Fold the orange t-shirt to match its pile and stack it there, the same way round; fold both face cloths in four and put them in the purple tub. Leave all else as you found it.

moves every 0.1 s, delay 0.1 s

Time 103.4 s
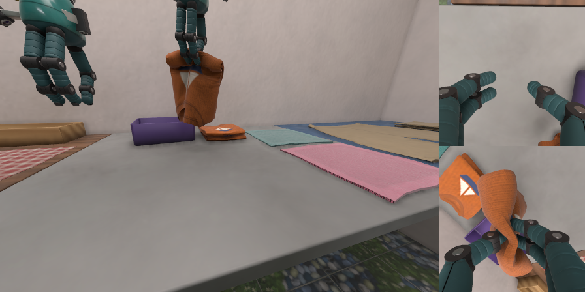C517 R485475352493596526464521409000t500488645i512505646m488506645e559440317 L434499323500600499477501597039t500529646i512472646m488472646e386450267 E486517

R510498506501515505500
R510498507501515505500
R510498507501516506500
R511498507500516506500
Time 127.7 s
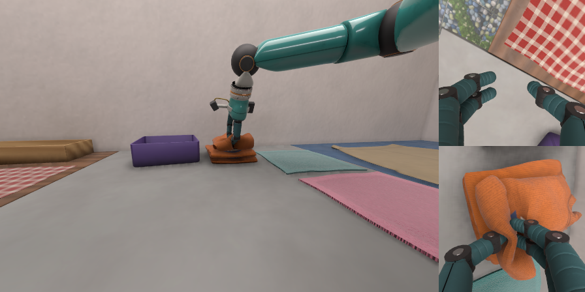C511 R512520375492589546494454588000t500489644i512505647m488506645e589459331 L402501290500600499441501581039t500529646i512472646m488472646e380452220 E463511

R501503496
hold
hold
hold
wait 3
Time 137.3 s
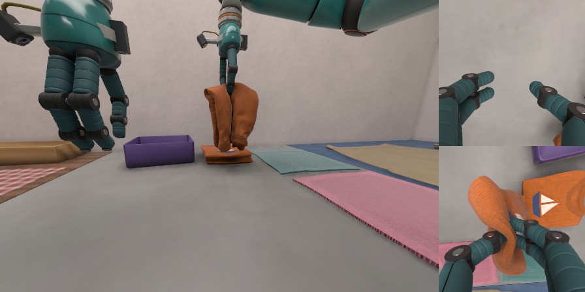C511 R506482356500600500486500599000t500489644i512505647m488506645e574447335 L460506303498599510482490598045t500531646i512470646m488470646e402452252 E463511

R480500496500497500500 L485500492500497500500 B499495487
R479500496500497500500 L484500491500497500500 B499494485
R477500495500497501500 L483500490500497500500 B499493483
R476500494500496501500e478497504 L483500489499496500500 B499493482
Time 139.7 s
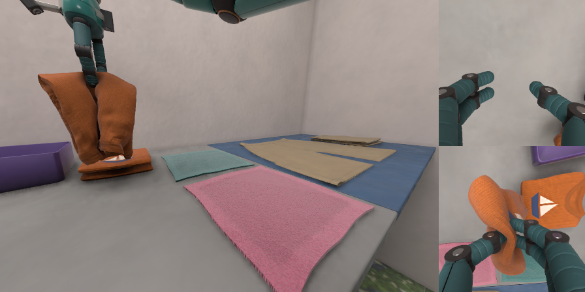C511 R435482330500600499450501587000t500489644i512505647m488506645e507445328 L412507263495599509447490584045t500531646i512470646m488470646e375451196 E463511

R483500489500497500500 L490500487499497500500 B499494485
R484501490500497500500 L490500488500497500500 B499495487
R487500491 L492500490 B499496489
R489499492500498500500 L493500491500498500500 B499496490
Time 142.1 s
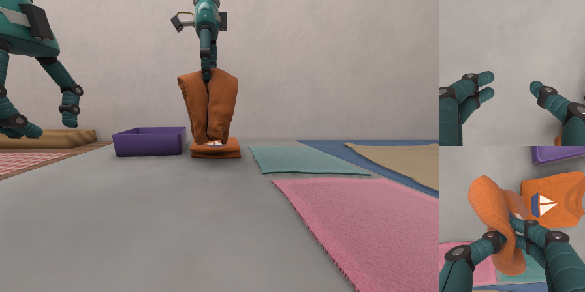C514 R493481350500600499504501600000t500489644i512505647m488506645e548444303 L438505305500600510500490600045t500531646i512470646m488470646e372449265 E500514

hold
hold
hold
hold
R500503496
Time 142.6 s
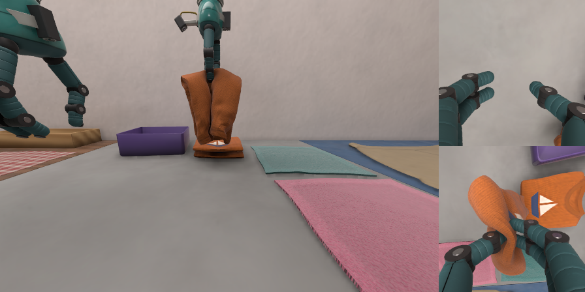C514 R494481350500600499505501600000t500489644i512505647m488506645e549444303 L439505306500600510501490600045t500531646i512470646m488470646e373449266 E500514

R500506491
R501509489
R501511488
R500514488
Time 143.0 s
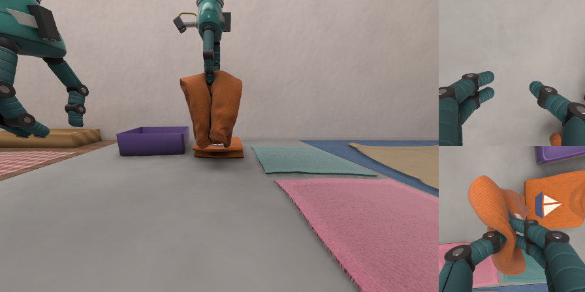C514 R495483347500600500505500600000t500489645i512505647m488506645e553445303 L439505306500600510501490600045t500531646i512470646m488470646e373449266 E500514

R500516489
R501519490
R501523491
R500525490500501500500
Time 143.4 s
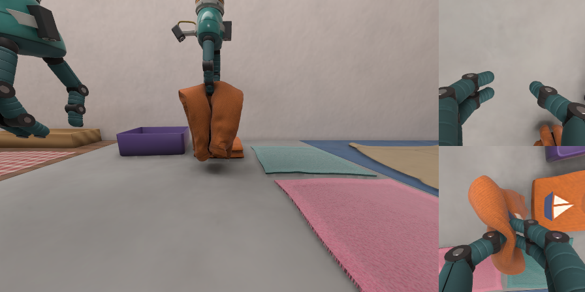C514 R495491342500600500505500600000t500489645i512505647m488506645e558449305 L439505306500600510501490600045t500531646i512470646m488470646e373449266 E500514

R500524488501501500500
R501522484502500500500e513507501
R501521482503500500500
R501520480503500500500
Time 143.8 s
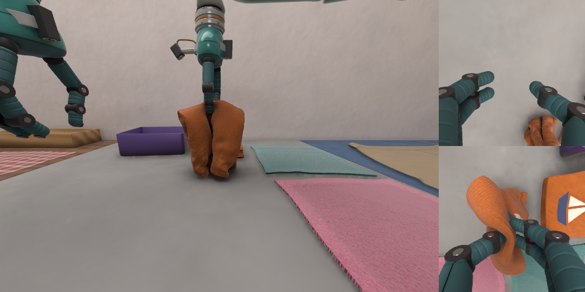C514 R495501336500600502506498600000t500489644i512505647m488506645e563454305 L439505306500600510501490600045t500531646i512470646m488470646e373449266 E500514

R501520478503500500500
R501519477503500500500
R500518477503500500500
R500516479505500500500
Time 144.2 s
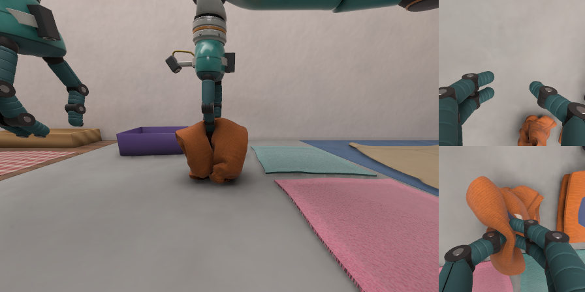C514 R495510327500600508506492600000t500489644i512505647m488506645e569458305 L439505306500600510501490600045t500531646i512470646m488470646e373449266 E500514

R501516480507500500500
R501516480509500500500
R501514481509500500500
R500513482509500500500
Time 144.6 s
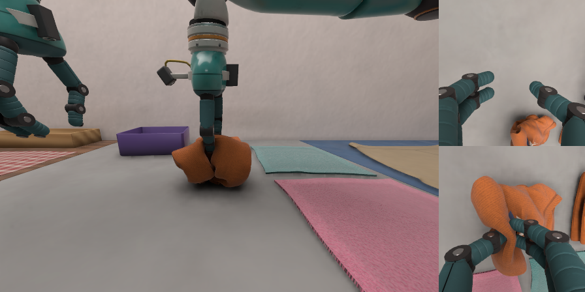C514 R496517318500598519506481598000t500489644i512505647m488506645e571460305 L439505306500600510501490600045t500531646i512470646m488470646e373449266 E500514

R500512483508500500500
R501511483508500499500
R501510484508500499500e493500501
R501509485508500500500e493500501
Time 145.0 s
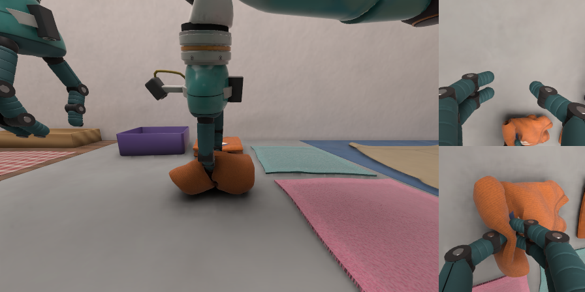C514 R496522311501595532505468595000t500489644i512505647m488506645e570462306 L439505306500600510501490600045t500531646i512470646m488470646e373449266 E500514

R500508486507500500500e490502501
R500508487506500500500
R500506489506500500500
R501505491505500500500
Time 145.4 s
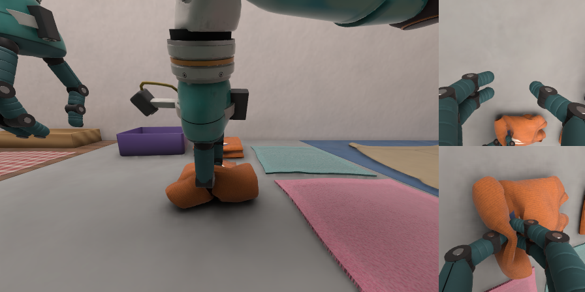C514 R496526305500591542505458590000t500489644i512505647m488506645e566463306 L439505306500600510501490600045t500531646i512470646m488470646e373449266 E500514

R501504493504500500500
R500502495
hold
R500500500
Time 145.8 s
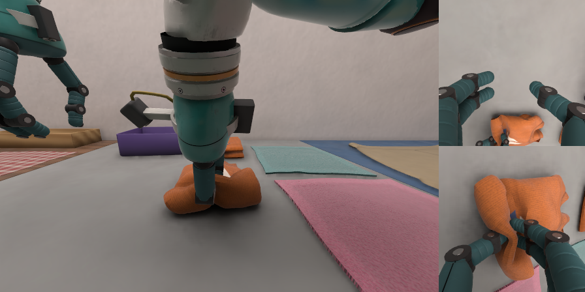C514 R496527302500588548505452588000t500489644i512505647m488506645e563464307 L439505306500600510501490600045t500531646i512470646m488470646e373449266 E500514

hold
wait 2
R500499500499500500500t500526485i500478488
R500499499497500499500t500515491i500490493m500492495
R500498498497500499500t500493499i500513499m500513500
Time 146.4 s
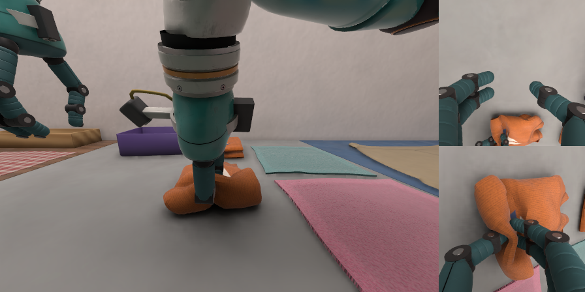C514 R496527302501588547505453588000t500489644i512505647m488506645e563464307 L439505306500600510501490600045t500531646i512470646m488470646e373449266 E500514

R500498498497500500500t500476501i500528500m500527501
R501498498497501500500t500473502i500530501m500529502
R501498498496501500500i500521500m500520501
R500498498496500500500t500493500i500509500m500508500
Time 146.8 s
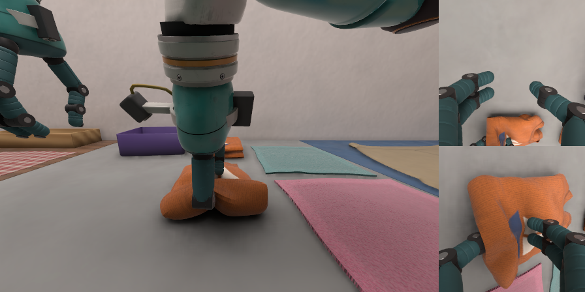C514 R496526301502591542505458590048t500467646i512531647m488531647e564464306 L439505306500600510501490600045t500531646i512470646m488470646e373449266 E500514

R500498498497500500500i500502500
R500497497497500500500
R500497497496500500500
R500497497495500500500
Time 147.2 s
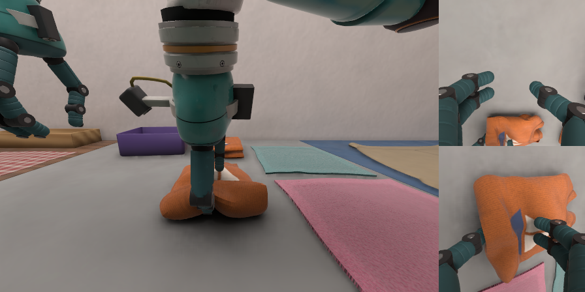C514 R496525299501593537505463593056t500463645i512536647m488536647e565463306 L439505306500600510501490600045t500531646i512470646m488470646e373449266 E500514

R501497496495500500500
R500497495496500500500
R500496495496500500500
R500494496494500500500
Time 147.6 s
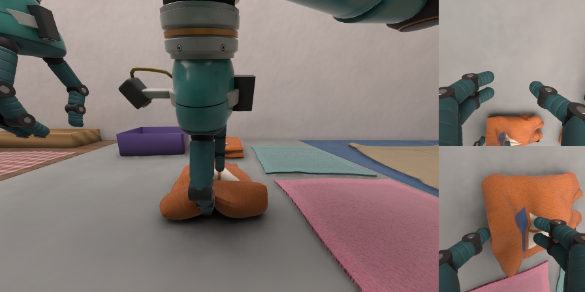C514 R496524297501595531505469595056t500463645i512536647m488536647e566463306 L439505306500600510501490600045t500531646i512470646m488470646e373449266 E500514

R501491496492500500500
R501487496491500501500
R502484496491500501500
R503481495491500500500e507489498
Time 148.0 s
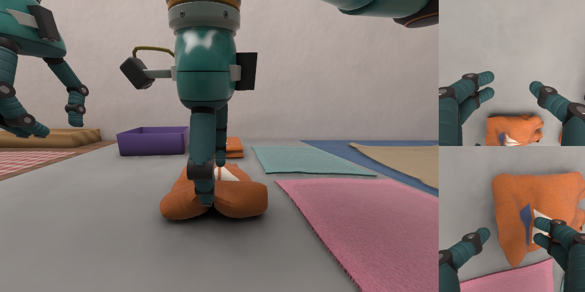C514 R497519295501598519506481598055t500463645i512536647m488536647e568462306 L439505306500600510501490600045t500531646i512470646m488470646e373449266 E500514

R503481495492500500500
R501488498
R500496499
hold
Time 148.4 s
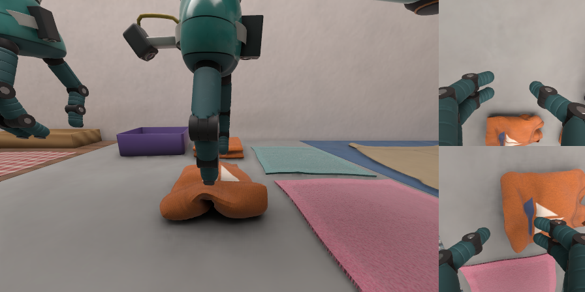C514 R498513293500599510506490599055t500463645i512536647m488536647e571459305 L439506306500600510501490600045t500531646i512470646m488470646e373449266 E500514

R500500500
hold
R500499502499497500500
R500498503499494499500
R500497503499492499500
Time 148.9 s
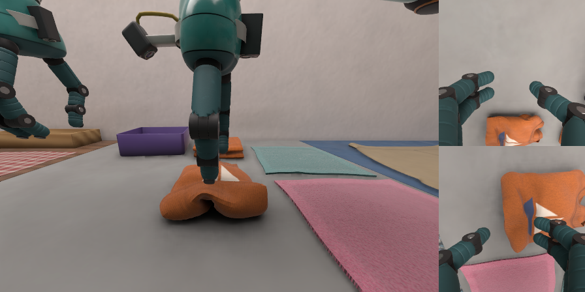C514 R498513294500600510503490599055t500463645i512536647m488536647e571458305 L439506306500600510501490600045t500531646i512470646m488470646e373449266 E500514

R499496503499491500500
R499495504499490500500
R499495505499489499500
R499495506499487499500
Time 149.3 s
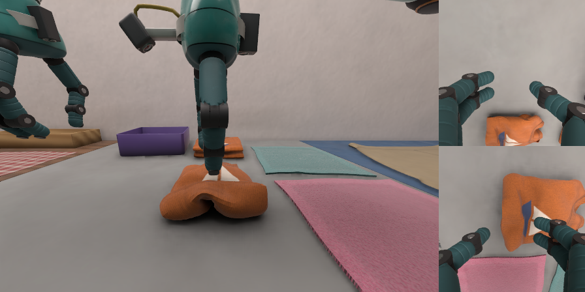C514 R498511295500600508490492599055t500463645i512536647m488536647e571458305 L439506306500600510501490600045t500531646i512470646m488470646e373449266 E500514

R499495507499486500500
R500495507499486500500
R499494508499485499500
R499494508498483499500
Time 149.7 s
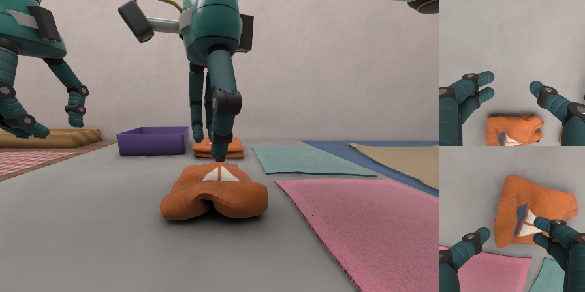C514 R497509298499600506470494595055t500463645i512536647m488536647e572458305 L439506306500600510501490600045t500531646i512470646m488470646e373449266 E500514

R499495508498483499500
R499496509498483499500
R498496510498482499500
R498497510499481499500
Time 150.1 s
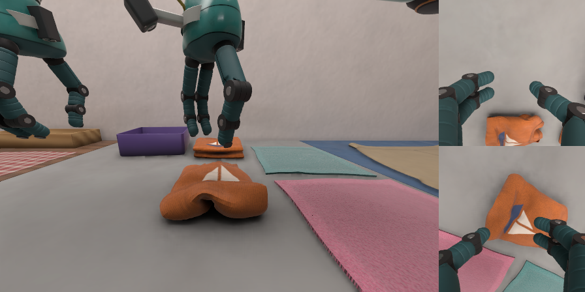C514 R497507302500600503446498584055t500463645i512536647m488536647e572458305 L439506306500600510501490600045t500531646i512470646m488470646e373449266 E500514

R499498511499481499500
R499499511499482500500
R499500511499483500500
R499501511500484500500
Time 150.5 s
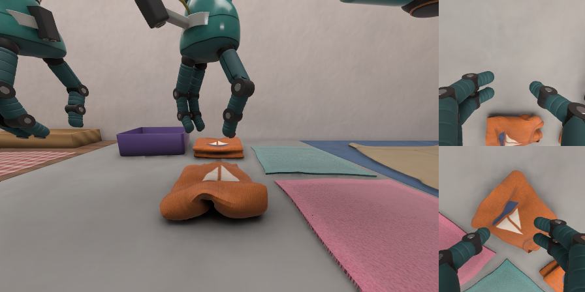C514 R496506306500600500424500566055t500463645i512536647m488536647e571459305 L439506306500600510501490600045t500531646i512470646m488470646e373449266 E500514

R498500511500485500500
R498500511500485500500
R499500511501485500500
R499500511501486500500
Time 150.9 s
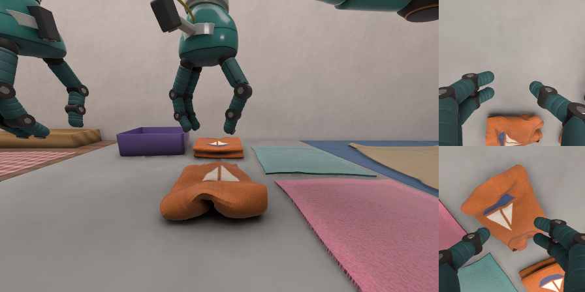C514 R495506311500600500411500546055t500463645i512536647m488536647e569461306 L439506306500600510501490600045t500531646i512470646m488470646e373449266 E500514

R499500511500487500500e498497500
R499500511500487500500
R499500511501488500500
R498500509500489500500
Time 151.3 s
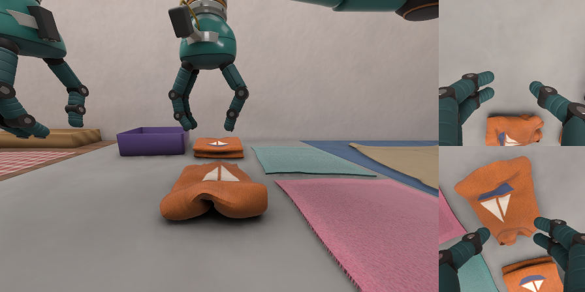C514 R495506316500600500403500526055t500463645i512536647m488536647e569460306 L439506306500600510501490600045t500531646i512470646m488470646e373449266 E500514

R499500509500490500500
R499500508500491500500
R499500507500492500500
R499500506500493500500
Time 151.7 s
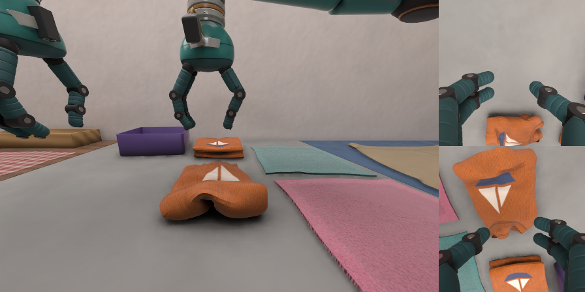C514 R495506320500600500401500510055t500463645i512536647m488536647e567460306 L439506306500600510501490600045t500531646i512470646m488470646e373449266 E500514

R500500506501494500500
hold
R500500501500499500500
hold
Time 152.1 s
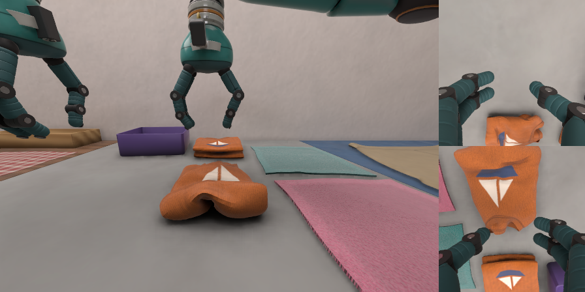C514 R494506322500600501400500502055t500463645i512536647m488536647e567461306 L439506306500600510501490600045t500531646i512470646m488470646e373449266 E500514

hold
R501504499t500492500i500508500m500508500
R503509499
R504513499
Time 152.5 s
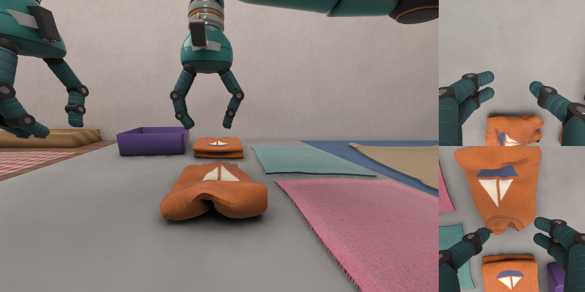C514 R494506322500600500400500501059t500462645i512537647m488537647e567461306 L439506306500600510501490600045t500531646i512470646m488470646e373449266 E500514

R504515499m500503500
R505517498
R505519498
R503521498
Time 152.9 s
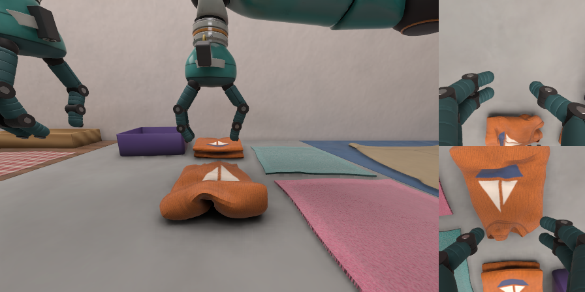C514 R496513322500600500400500502071t500455645i512543647m488543647e569465306 L439506306500600510501490600045t500531646i512470646m488470646e373449266 E500514

R502522499499500500500
R501521499
R500520498
R500519498
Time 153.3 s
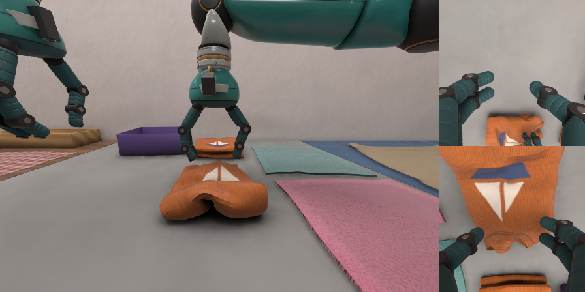C514 R497522321500600500400500502071t500455645i512543647m488544647e571470306 L439506306500600510501490600045t500531646i512470646m488470646e373449266 E500514

R500517499e501506500
R500514500
R501510500
R500506500
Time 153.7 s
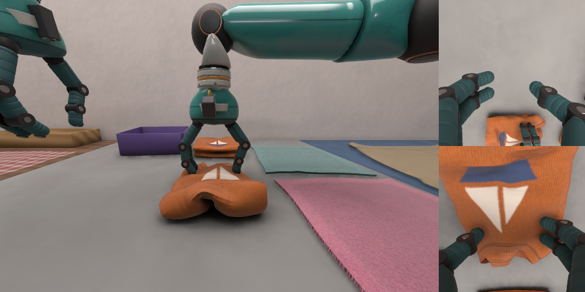C514 R497529321500600500400500502071t500455645i512543647m488544647e571473306 L439505306500600510501490600045t500531646i512470646m488470646e373449266 E500514

hold
Ri500501500
Rt500499500
hold
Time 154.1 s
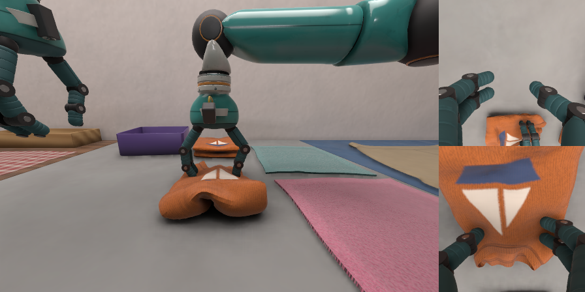C514 R497531321500600500400500502071t500455645i512543647m488544647e571474306 L439505306500600510501490600045t500531646i512470646m488470646e373449266 E500514

hold
R500501500
R500502500
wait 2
R500501500i500502500
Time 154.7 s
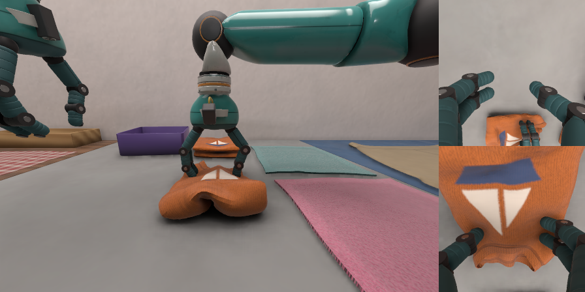C514 R497531321500600500400500502072t500455645i512544647m488544647e571474306 L439505306500600510501490600045t500531646i512470646m488470646e373449266 E500514

hold
R500502500
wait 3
Rt500499500i500502500m500501500
Rt500489500i500512500m500511500
Rt500478499i500523499m500522499
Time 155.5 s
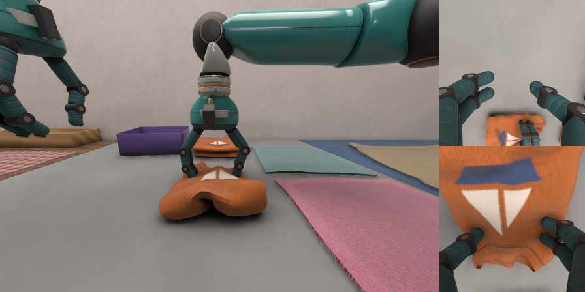C514 R497531321500600500400500502073t500454645i512544646m488544647e571475306 L439505306500600510501490600045t500531646i512470646m488470646e373449266 E500514

R500502500t500473498i500529498m500529498
Rt500483499i500526496m500525496
Rt500494500i500517496m500516496
Rt500501501m500502500
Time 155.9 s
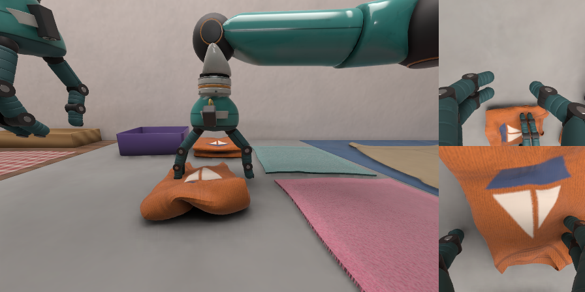C514 R497532320500600500400500502126t500428644i512575644m488575644e571475306 L439505306500600510501490600045t500531646i512470646m488470646e373449266 E500514

R500501500t500503501i500502500m500492503
Rt500503500i500498501m500490503
R500501500t500502500i500494502m500492502
R500502500i500492502m500494501
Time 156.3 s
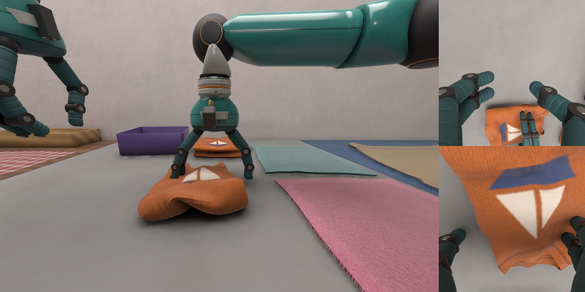C514 R497532320500600500400500502126t500432645i512579644m488571646e571475306 L439505306500600510501490600045t500531646i512470646m488470646e373449266 E500514

Ri500492502m500495501
Ri500492502m500495501
Ri500492502
R501502500i500492503
Ri500492502
Ri500492502
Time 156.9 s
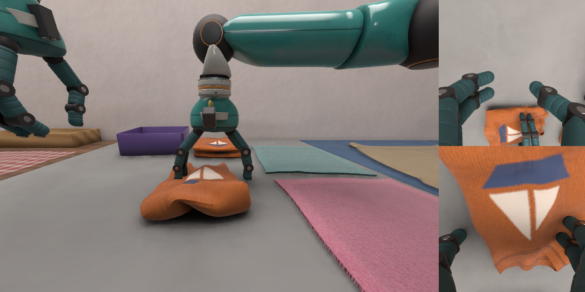C514 R497532320499600500400499502119t500432645i512571645m488565647e572475306 L439505306500600510501490600045t500531646i512470646m488470646e373449266 E500514

Ri500492502m500499500
Rm500500501
Ri500493502m500501500
hold
Rm500501500
Ri500493503m500502500
hold
hold
Ri500493502m500502499
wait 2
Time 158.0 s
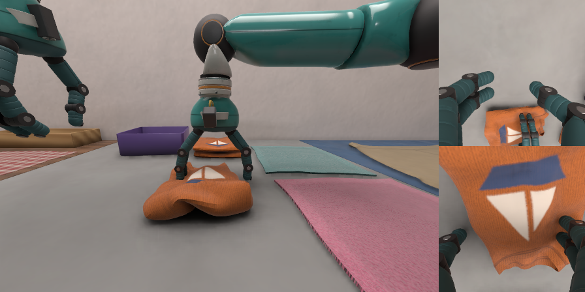C514 R497532320499600500400499502118t500432645i512567647m488567647e572475305 L439505306500600510501490600045t500531646i512470646m488470646e373449266 E500514

hold
R501500501t500503500i500494501m500498500
R501497501500499498500t500511500i500489500m500489500 L501500500
R501495500500498498500t500512500m500488500 L502500499
R500493500500497499500t500509500i500490499m500488500 L502500499
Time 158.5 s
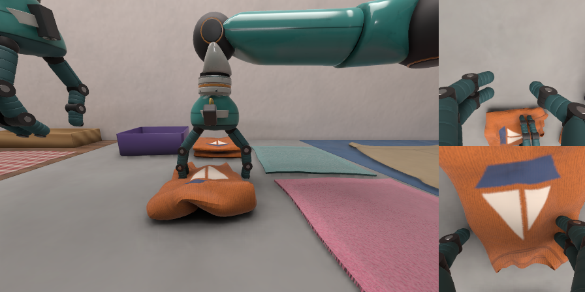C514 R497531321500600500400500501105t500439646i512561647m488561647e572475306 L439505306500600510501490600045t500531646i512470646m488470646e373449266 E500514

R500491500t500505500i500490499m500488500 L502501499
R500490500501498500500t500504500i500489500m500487500 L503501499
R500490499501497500500t500505500i500488500m500488500 L504501499
R500489499500496499500t500507500i500488500m500488500 L505501499
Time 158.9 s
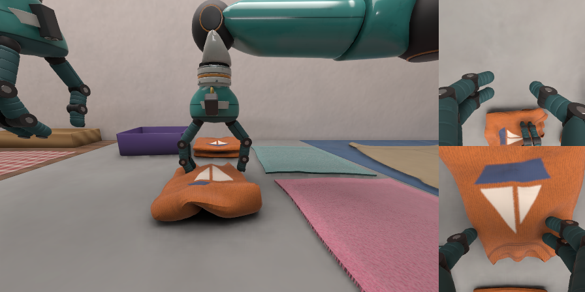C514 R497527320500600500400500497083t500447646i512548647m488546646e571473306 L440505305500600510501490600045t500531646i512470646m488470646e373449267 E500514

R500489500500496499500t500508500i500488500m500488500 L505501498
R500490500500496500500t500509500i500488500m500490500 L506501498
R501490499500497500500t500509500i500495500m500495500 L507501498
R501490499500496500500t500509500i500495500m500497500 L507502498
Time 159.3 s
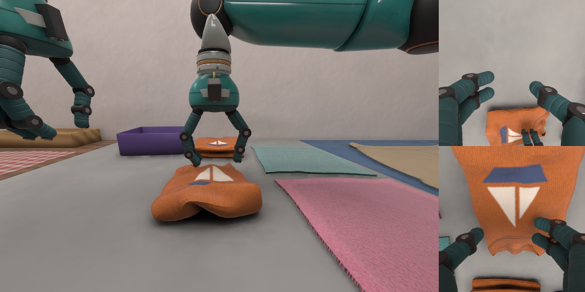C514 R498522320501600500400501491060t500456646i512534647m488533647e571470306 L443506305500600510501490600045t500531646i512470646m488470646e374450269 E500514

R501490499500492499500t500503500i500499500m500499500 L508502498
R502491497501489499500t500511498i500489498m500490498 L510502498
R504491495501485500500t500503500i500498500m500499500 L512502498
R507491493501483500500t500505500 L514503497
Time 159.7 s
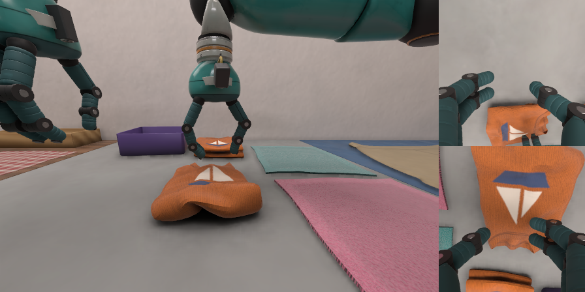C514 R498518319502600502403502477044t500466645i512528646m488527646e571468306 L447507304500600510501490600045t500531646i512470646m488470646e376450272 E500514

R508491491501482499500 L516504497
R509492489501482499500 L517504497
R510493488501482500500e512493497 L517504497
R510494487501481500500 L518504497
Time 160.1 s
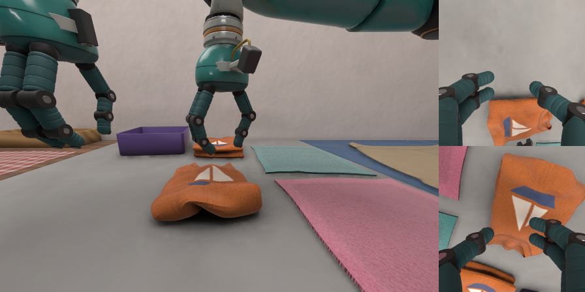C514 R502514315501600504413503452045t500468645i512530647m488530646e575466305 L454508302500600510501490600045t500531646i512470646m488470646e381451279 E500514

R509494487501481499500 L519503497
R508496487501482499500 L518504497
R506498489501483499500 L516504498
R504500490501483499500 L515503498
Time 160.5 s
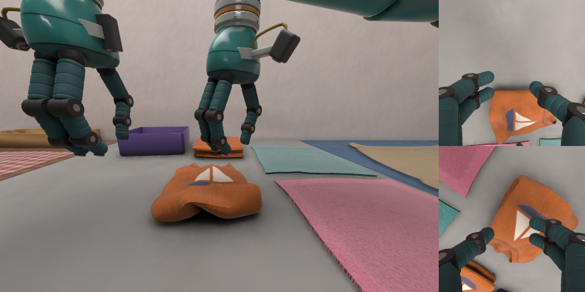C514 R506512309501600506430505429044t500469645i512530647m488530646e580464304 L462510301500600510501490600045t500531646i512470646m488470646e387453285 E500514

R503500491501483499500 L514503497e513499510
R503500491501483499500 L513503497e513498510
R503501491501484499500 L513503497
R503501491501485499500 L513503498
